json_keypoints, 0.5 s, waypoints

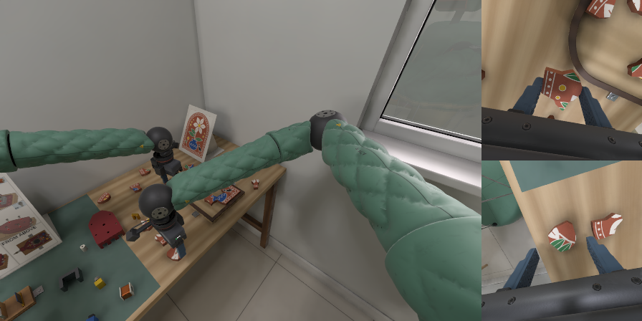R 518 137 819, 0 0 -100, 78 62 0, 75. L 778 165 844, 0 0 -100, -61 -79 0, 57. Base. Camera 151 -12 1418, 78 -14 -61, -17 -99 0
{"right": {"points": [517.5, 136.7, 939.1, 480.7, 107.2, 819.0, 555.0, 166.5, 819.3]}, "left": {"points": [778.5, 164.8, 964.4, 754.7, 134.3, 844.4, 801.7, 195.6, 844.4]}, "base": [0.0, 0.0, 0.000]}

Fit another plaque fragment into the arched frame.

{"right": {"points": [517.7, 136.8, 938.9, 480.8, 107.2, 818.8, 555.0, 166.7, 819.0]}, "left": {"points": [790.2, 93.2, 964.8, 757.4, 85.5, 844.8, 823.2, 100.6, 844.8]}}
